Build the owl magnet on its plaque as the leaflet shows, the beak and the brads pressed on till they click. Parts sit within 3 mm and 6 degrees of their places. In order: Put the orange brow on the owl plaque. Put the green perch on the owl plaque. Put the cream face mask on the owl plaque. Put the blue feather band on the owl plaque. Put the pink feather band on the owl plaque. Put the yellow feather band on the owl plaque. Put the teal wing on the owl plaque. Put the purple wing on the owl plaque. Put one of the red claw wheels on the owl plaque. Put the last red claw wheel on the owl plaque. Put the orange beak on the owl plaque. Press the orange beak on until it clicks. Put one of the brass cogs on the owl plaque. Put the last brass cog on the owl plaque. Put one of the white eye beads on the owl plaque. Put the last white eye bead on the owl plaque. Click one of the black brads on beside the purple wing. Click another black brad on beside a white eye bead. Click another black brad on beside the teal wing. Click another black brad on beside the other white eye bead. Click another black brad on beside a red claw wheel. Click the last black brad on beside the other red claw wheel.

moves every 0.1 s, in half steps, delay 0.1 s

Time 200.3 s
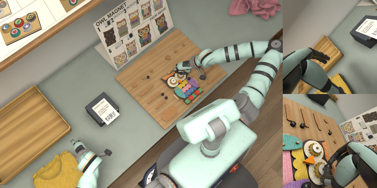C567 R557846421499600500402499521003t515527590i515549592m505537554e648773414 L447810313501600500567499426080t513510603i518411604m503410605e461772222

R504504498
R501504498500500503500
R500504500
R501504498
R501504498t501503500i501495498
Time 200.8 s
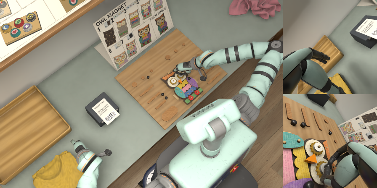C567 R557849421496600500402496521003t515527590i515549592m505537554e648775413 L447810313501600500567499426080t513510603i518411604m503410605e461772222

hold
hold
Rt500506498i501494497
R503500500t501512495i502489493m500500501
R503504500t502518491i504484489
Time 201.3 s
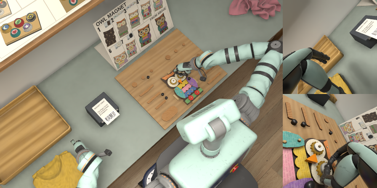C567 R557849421496600500402496521003t515526590i515548592m505537554e648775413 L447810313501600500567499426080t513510603i518411604m503410605e461772222

R501508498t502519490i503483488m500501499
R501512498
R503516500
Rt503519490m500500499
hold
